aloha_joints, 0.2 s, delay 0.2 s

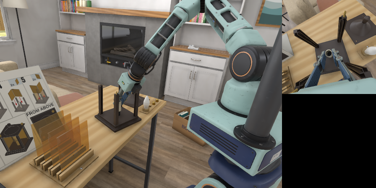R joints 17 54 60 131 63 -52 113, 463 236 901, 51 12 -85, 23 -97 0, 26. Torso joints 401. Base. Camera -228 571 1277, 77 -51 -39, -52 -85 8
[0.295, 0.942, 1.053, 2.288, 1.101, -0.906, 1.971, 0.19, 0.401, 0.000, 0.000, 0.000]

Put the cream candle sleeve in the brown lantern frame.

[0.283, 0.969, 1.031, 2.284, 1.064, -0.915, 1.992, 0.14, 0.401, 0.000, 0.000, 0.000]
